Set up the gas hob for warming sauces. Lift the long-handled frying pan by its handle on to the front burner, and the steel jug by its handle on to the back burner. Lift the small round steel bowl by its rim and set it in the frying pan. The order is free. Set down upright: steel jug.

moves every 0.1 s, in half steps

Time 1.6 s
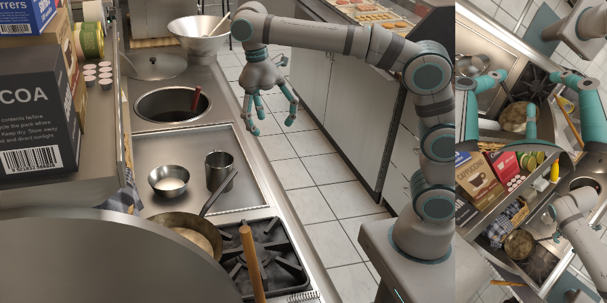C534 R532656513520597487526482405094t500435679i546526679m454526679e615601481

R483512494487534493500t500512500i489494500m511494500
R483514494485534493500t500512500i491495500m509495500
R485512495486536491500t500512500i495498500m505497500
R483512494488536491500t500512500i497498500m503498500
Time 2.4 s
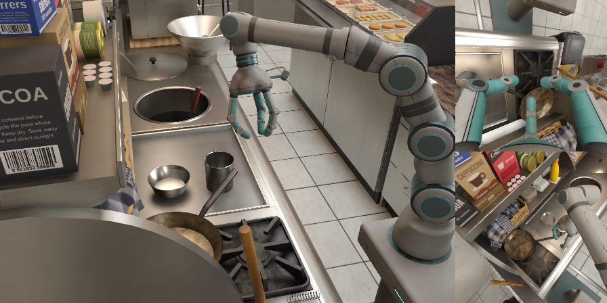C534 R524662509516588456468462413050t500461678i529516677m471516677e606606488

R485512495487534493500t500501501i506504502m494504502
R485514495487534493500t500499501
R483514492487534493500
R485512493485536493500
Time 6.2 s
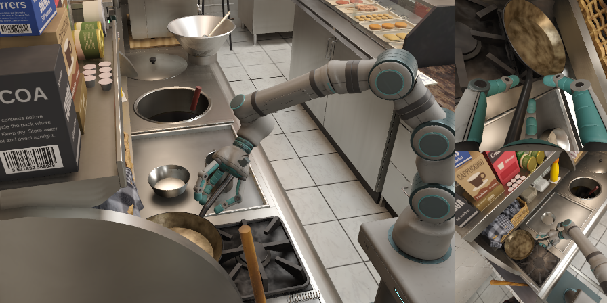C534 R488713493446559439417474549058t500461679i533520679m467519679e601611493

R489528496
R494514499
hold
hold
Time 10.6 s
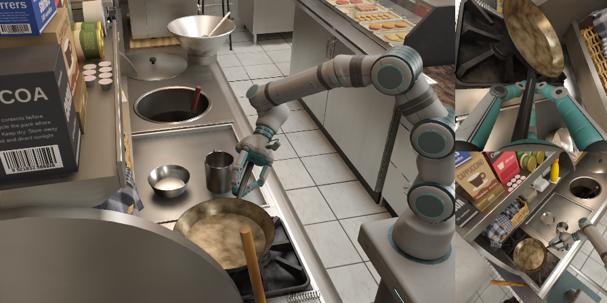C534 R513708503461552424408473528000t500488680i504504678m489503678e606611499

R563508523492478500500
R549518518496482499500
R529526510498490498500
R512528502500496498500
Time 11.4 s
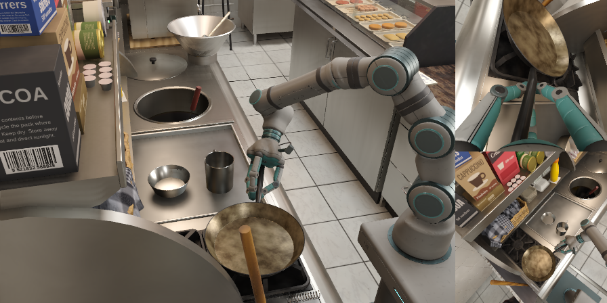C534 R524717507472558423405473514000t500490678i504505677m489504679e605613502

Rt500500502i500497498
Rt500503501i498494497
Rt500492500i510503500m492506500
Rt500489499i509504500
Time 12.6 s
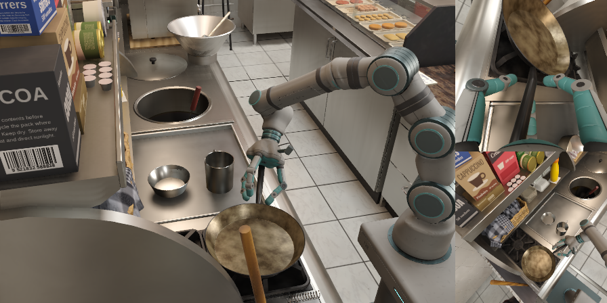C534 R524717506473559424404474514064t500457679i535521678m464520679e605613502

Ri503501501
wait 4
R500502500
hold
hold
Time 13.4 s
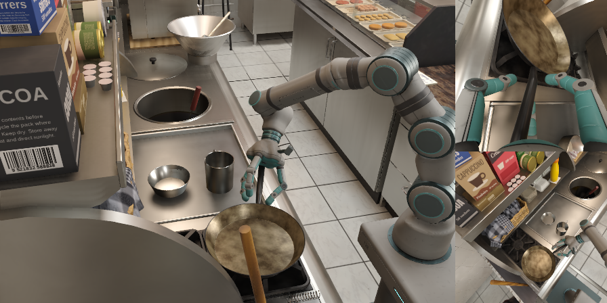C534 R524717506473559424404474514067t500456679i537522679m463521679e605613502

hold
R507476506t500511500i491495500m505498500
R514452511
R521432517t500505500i496497500m505497500
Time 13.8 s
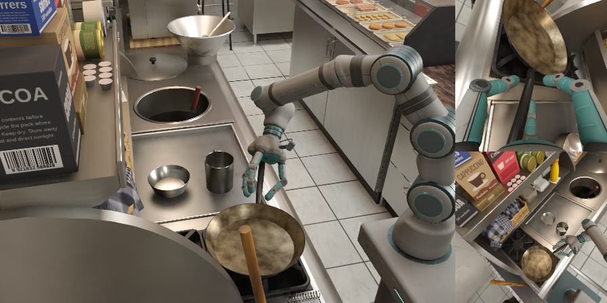C534 R525712508472559424405474515054t500465679i531518679m466520679e608611500

R524422521500498500500t500502500i497498500m505497500
R520414533501494504500i499500500m501499500
R511418545505492507500t500506498i493496497m506497497
R492444560511486515500t500501500i499500500m501499500
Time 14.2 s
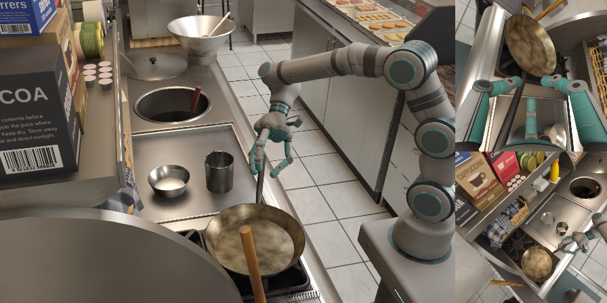C534 R530697513473559424405472512048t500467679i529517679m470518679e614607498

R471474570516480522500t500504499i494497498m507496498
R462498574518476522500t500508497i490494496m511494496
R458504573517476524500t500498501i502501501m499500501
R456506573517478524500
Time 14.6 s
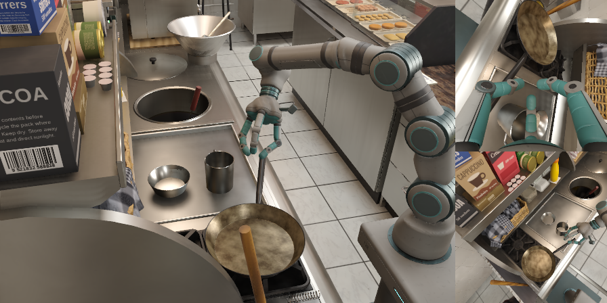C534 R523692531475565428411456491031t500473677i521512676m478513676e606612506

R456506573519478524500t500494502
R458506573519478524500m497502501
R458508573519480524500
R458508573519480524500
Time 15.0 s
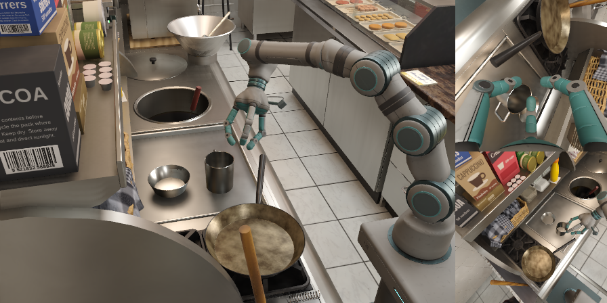C534 R513694547475570433423443469045t500467679i528516679m472516679e598621515

R459506571519478524500
R459506571519478524500
R459508571519480524500
R457518569517478524500
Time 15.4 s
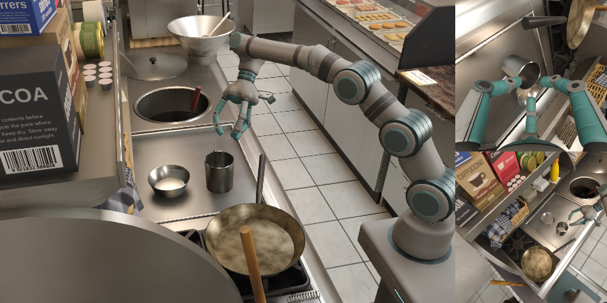C534 R505695561473574438439438451046t500467679i528516679m471516679e590632524

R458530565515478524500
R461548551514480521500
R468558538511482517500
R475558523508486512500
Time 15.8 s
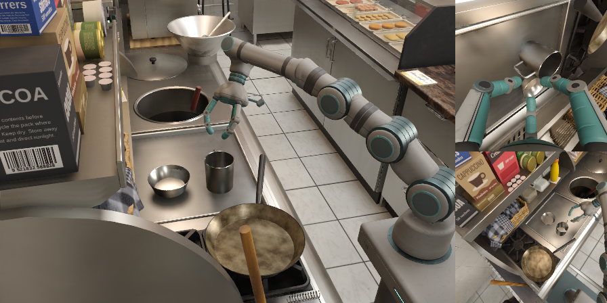C534 R497703574471576442459436435046t500467679i528516679m471516679e582650532

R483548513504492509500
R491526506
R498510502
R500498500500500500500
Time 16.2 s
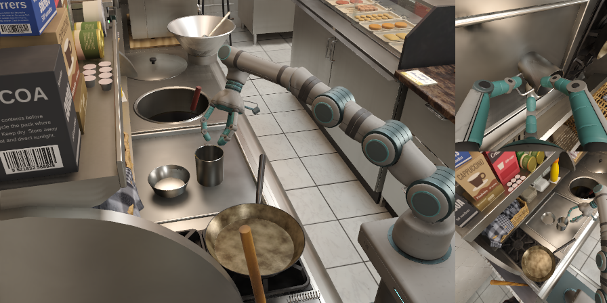C534 R494711576471576442466436432046t500467679i528516679m471516679e581655534

hold
hold
R491502502503496505500
R483506505506492511500
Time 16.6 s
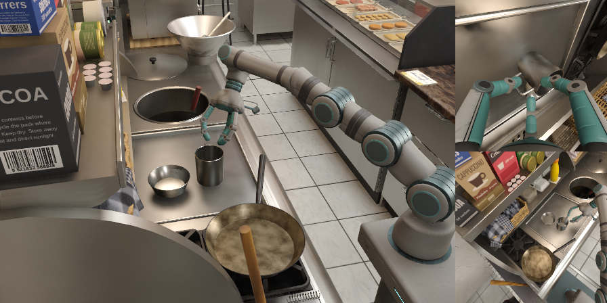C534 R493711577471577443467436431046t500467679i528516679m471516679e580656534

R476510505509488514500
R474510507511486517500
R472510508510484519500
R472512508510486519500
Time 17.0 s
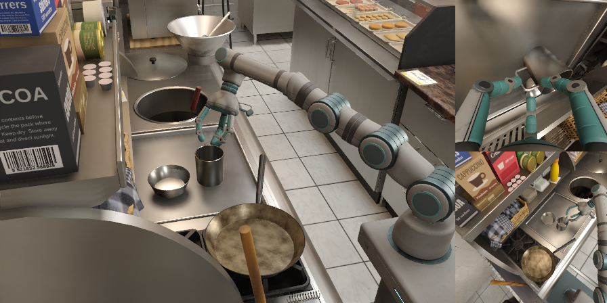C534 R487714578467577445483438423046t500467679i528516679m471516679e578662535

R476524505509488516500
R485534505507488514500
R495542503506490511500
R502540500504494509500
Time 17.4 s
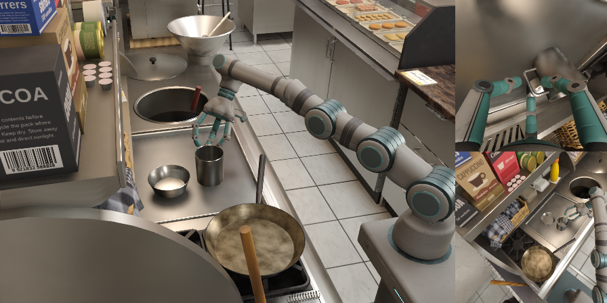C534 R484721579464576446496441419046t500467679i528516679m471516679e577666535

R514528501501500504500
R524516501498504498500
R528502504495508495500
R528498504491510494500
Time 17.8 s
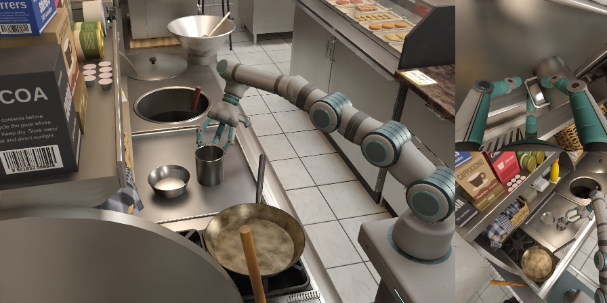C534 R488725579463576446495440420046t500467679i528516679m471517679e580660535

R528498502489510492500
R529498500491510492500
R529498498491510492500
R527496497489510492500m501499500
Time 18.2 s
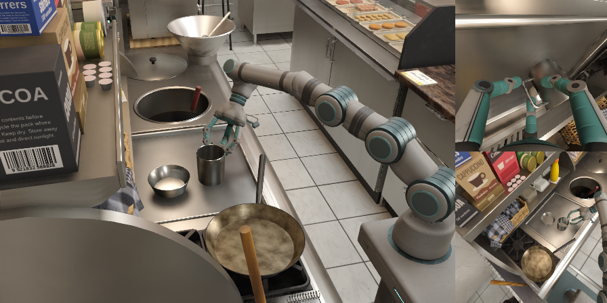C534 R494724579463574444485435425046t500467679i528516679m471517679e583655535

R526496495489510492500
R528498494491510492500
R528496494491508492500
R526496493489508492500
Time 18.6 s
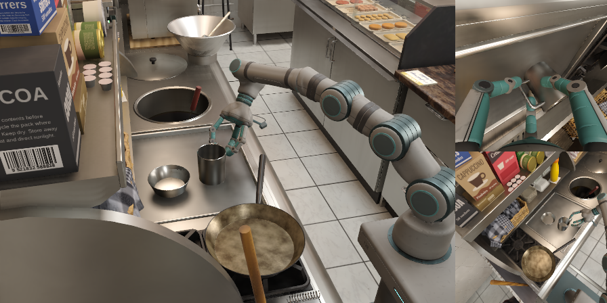C534 R499724578462572442477432431046t500467679i528516679m471516679e587650535

R526498491489508492500m501500499
R524496491491510492500
R520494490491508492500
R518496492491506492500
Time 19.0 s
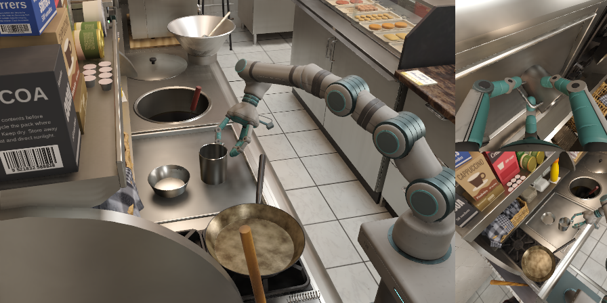C534 R505723576463570439467428439045t500467679i528516679m472516678e589646534

R505494497493504496500
R491490504496502501500
R486488507495498503500
R487490505493498503500
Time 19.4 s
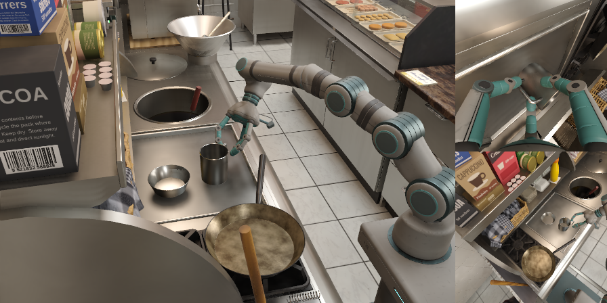C534 R505721576462567436466426442045t500467679i528516679m472516678e589648536

R491492504495500503500
hold
hold
hold
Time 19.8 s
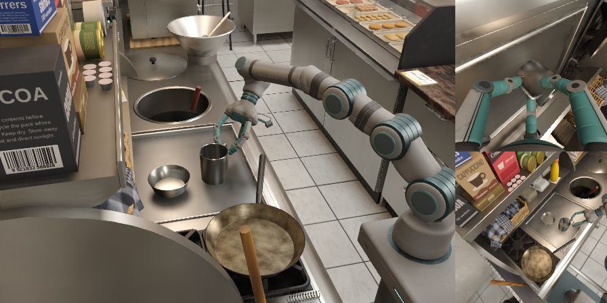C534 R503720577461565435467424444045t500467679i528516679m472516678e588650537

R492500500500498500500
R486500499500496500500
R484502499500494500500
R486502499500494500500
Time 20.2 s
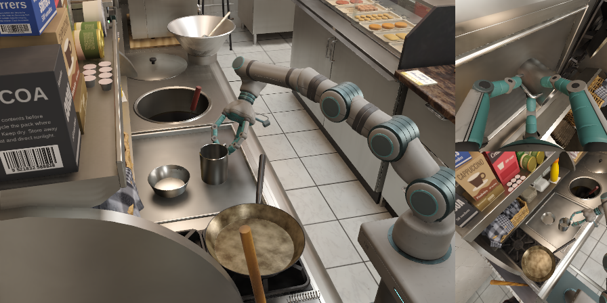C534 R501720577463565434468424443045t500467679i528516679m472516678e586654538

R490502498
hold
hold
hold
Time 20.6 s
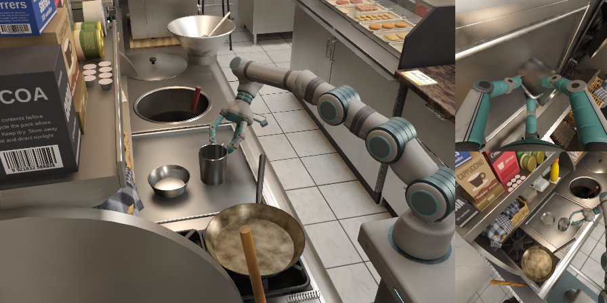C534 R500720576464565433469424442045t500467679i528516679m472516678e585656538

Ri491495501m509495501
hold
Ri491495501m509495501
Ri491495500m509495500
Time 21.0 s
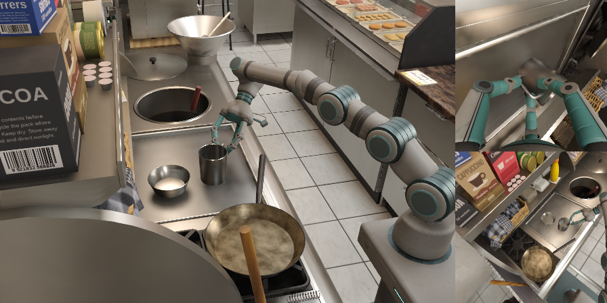C534 R500720576464565433469424442031t500467679i519511680m481511680e585656538

Ri490494499m509495499
Ri489493497m511494497
hold
Rm506496498
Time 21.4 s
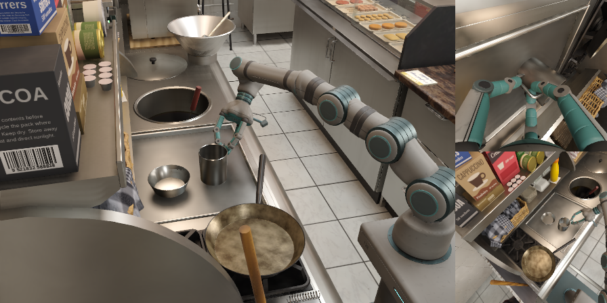C534 R500720576464565433469424442016t500467679i508504678m491505678e585656538

Rm506496498
Rm504498499
Ri498500499m502499499
hold
R500498500
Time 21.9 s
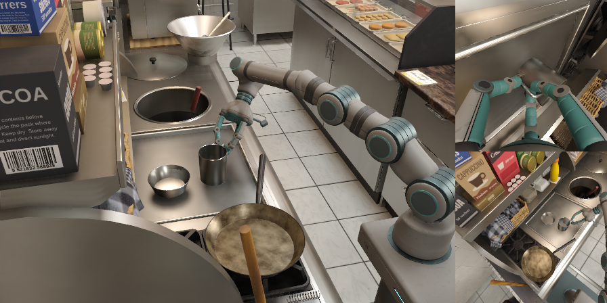C534 R500720576464565433469424442015t500467679i509504678m492504679e585656538

R500488502
R500478502
R500468500
R500462500i497500499m504500498
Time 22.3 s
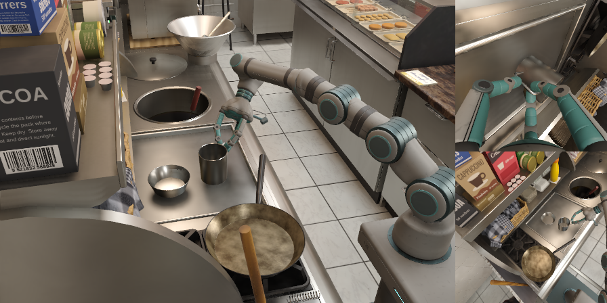C534 R500717577464565433469424442015t500467679i509504678m491504679e586655538

R500460500i495500498m506500497
R500466500i492499496m508499495
R500478500i489498494m510498493
Ri487497493m512497492
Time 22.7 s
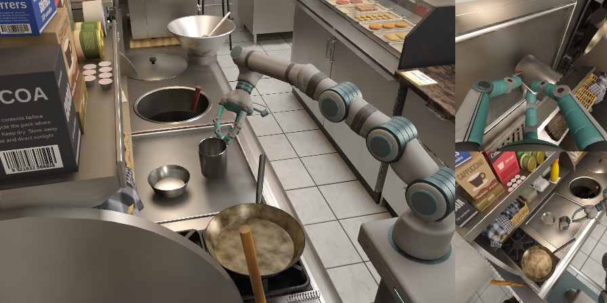C534 R500710577464566434469425442015t500467679i509504679m492505678e586653537

Ri486497492m513496492
hold
R500496498
R496486491498500502500
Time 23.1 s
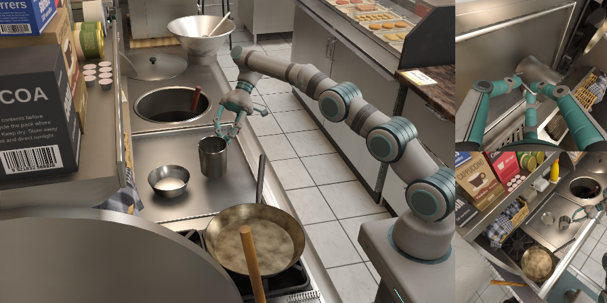C534 R500710577464566434469425442013t500467679i507504677m492504677e586653537

R490476480498498502500
R485472466
R479474455498496502500
R471478443498496502500
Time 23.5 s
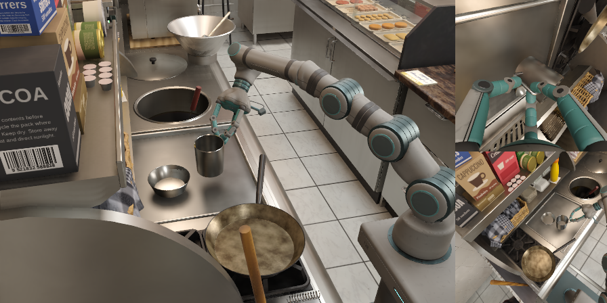C534 R497704570465565432470424442013t500467679i507504677m493504677e585648534

R465482431498494502500
R461480422498494502500
R458482416496494501500
R455480411496492501500
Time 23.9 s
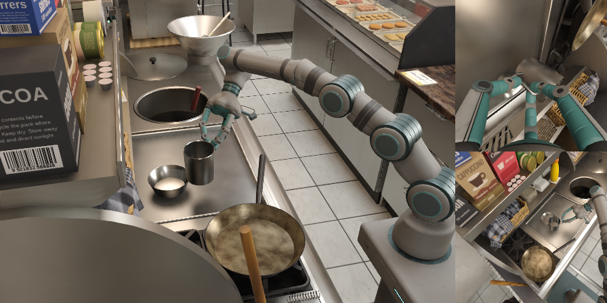C534 R489701555467564430473423442013t500467679i507504677m493504677e583642526

R455480411498492502500
R457480411498494502500
R460484410498494502500
R464488407498492502500
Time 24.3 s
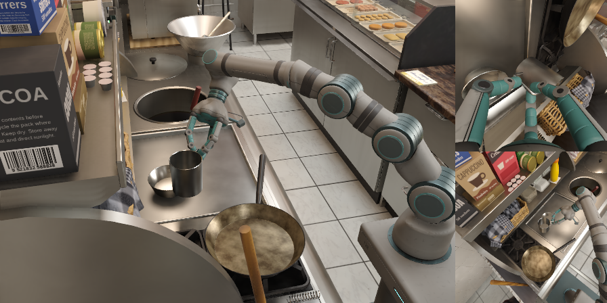C534 R479697533471563428477422442013t500467679i506504677m493504677e579638517

R469490406496492501500
R475492407496492501500
R480494408498492502500
R485498407500492502500
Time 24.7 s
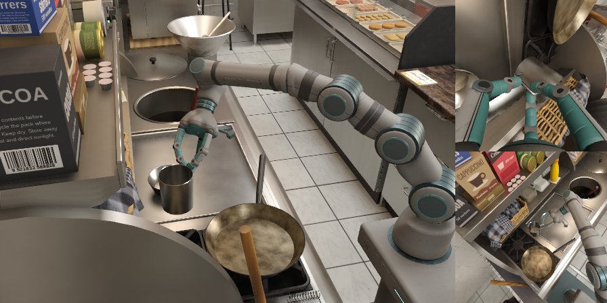C534 R473696515475561425480421442013t500467679i506504677m493504677e578634508

R489502408500492502500
R493504407498492500500
R493502409498492500500
R494504411498492500500
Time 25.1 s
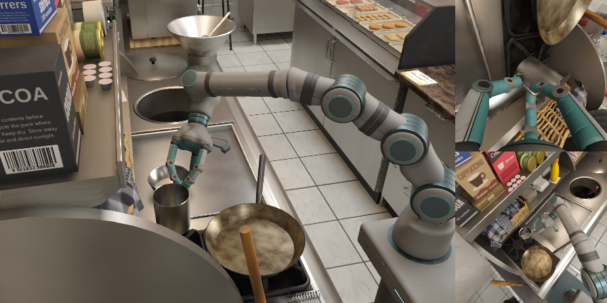C534 R471697494479561424484421441013t500467679i506504677m493504677e577631499

R493504417500494502500
R492508429500494500500
R492508441
R491516455498498500500
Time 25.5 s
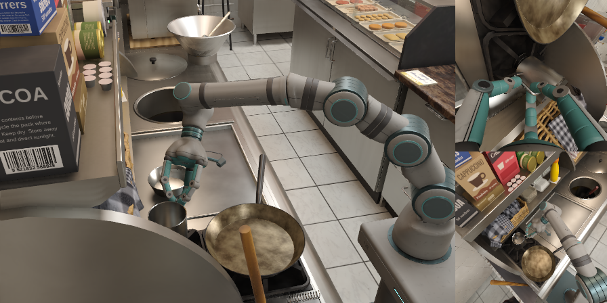C534 R469698477483562423487421439013t500467679i506504677m493504677e577629493

R487518465498498502500
R489522475
R490518480
R489514483
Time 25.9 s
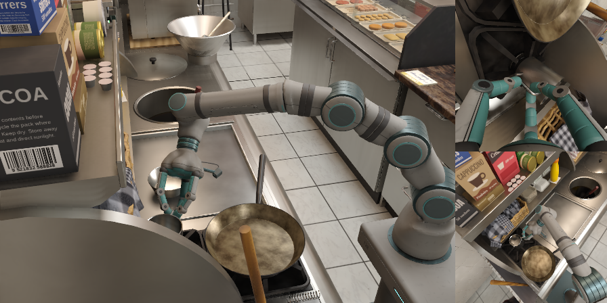C534 R467703469484561423488421440012t500467679i506504677m493504677e575631491

R491514486
R496508491
hold
hold
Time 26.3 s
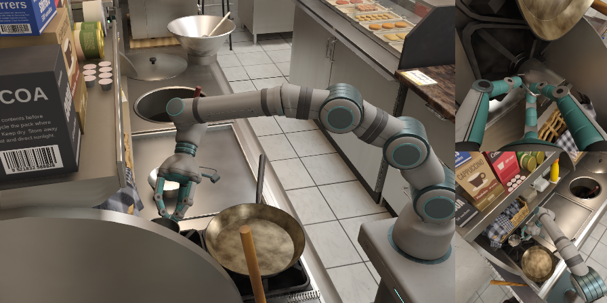C534 R466705467484561423488421440010t500467678i505503676m494503676e574632490

hold
Ri509505501m491505501
hold
Ri509505500m491505500
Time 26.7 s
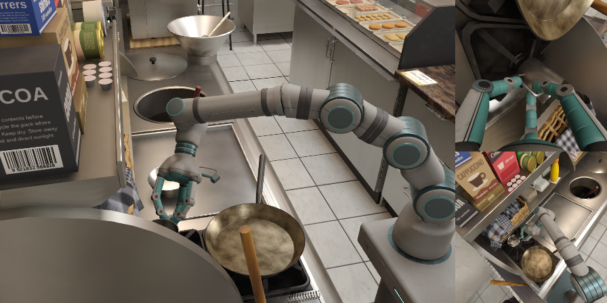C534 R466705467484561423488421440021t500467679i512507677m488507677e574632490

R500502500i509505500m491505500
R500502500i509505500m491505500
Ri510505501m490506501
Ri512506502m488507502
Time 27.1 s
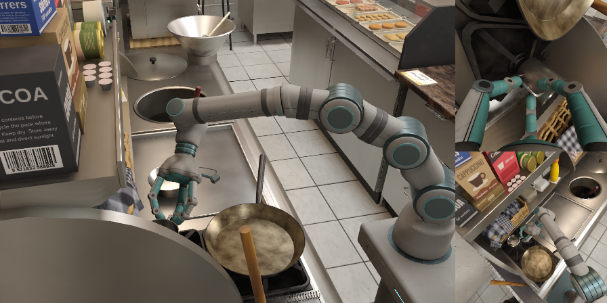C534 R466705467484561422488421440035t500467679i521512677m478513676e573633490

Ri513507502m487508502
Ri511506502m490506502
Ri507504501
hold
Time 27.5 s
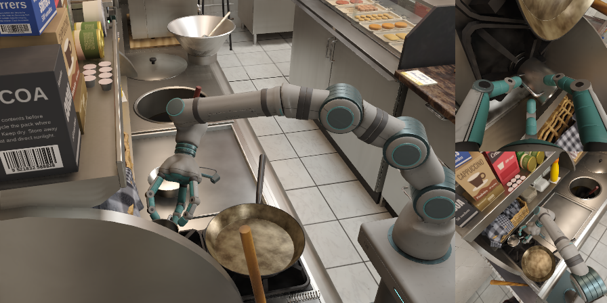C534 R466705467484561422488421440056t500467679i535520679m465520679e573633490

hold
R504484519t500503500i494497500m505497500
R508468539t500503499i495497499m504497499
R510456557500502498500t500513495i483490493m517490493
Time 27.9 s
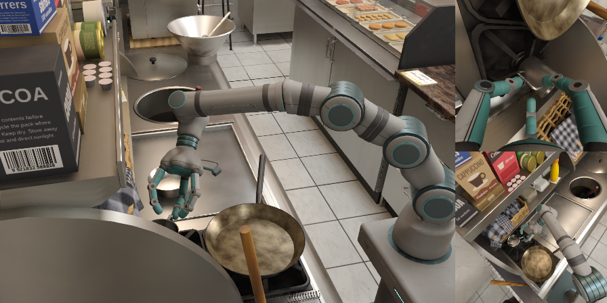C534 R467701473483561423488421440047t500470678i530517678m469518678e574632492

R513456564499504496500t500501500i496497500m504497500
R511464566496512491500i499500502m501500502
R506480558491522484500t500499501i500500501m500500501
R504496550490528480500t500513495i485491492m515491492
